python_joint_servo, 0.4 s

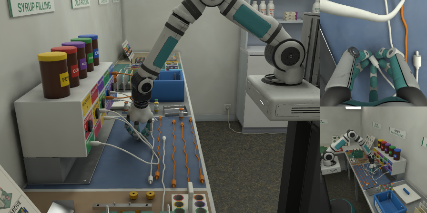R joints -1 45 103 -32 30 -83, 614 -54 823, 10 -27 -96, -36 89 -29, 27, tips 0 -22 146, 20 -7 145, 12 17 146, -13 17 145, -20 -7 145. Torso joints 697. Base. Camera 496 1192 1375, 2 -94 -33, -100 -2 -2
arm.servo_j([-0.023, 0.788, 1.790, -0.557, 0.531, -1.454])
arm.gripper.move(0.027)
arm.move_thumb(0.000, -0.022, 0.146)
arm.move_index(0.020, -0.007, 0.145)
arm.move_middle(0.012, 0.017, 0.146)
arm.move_ring(-0.013, 0.017, 0.145)
arm.move_little(-0.020, -0.007, 0.145)
torso.move(0.697)
base.move(0.000, 0.000, 0.000)

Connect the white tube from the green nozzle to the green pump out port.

arm.servo_j([-0.161, 0.809, 1.846, -1.103, 0.666, -0.840])
arm.gripper.move(0.025)
arm.move_thumb(0.000, -0.022, 0.145)
arm.move_index(0.019, -0.006, 0.145)
arm.move_middle(0.012, 0.017, 0.145)
arm.move_ring(-0.012, 0.017, 0.145)
arm.move_little(-0.019, -0.006, 0.145)
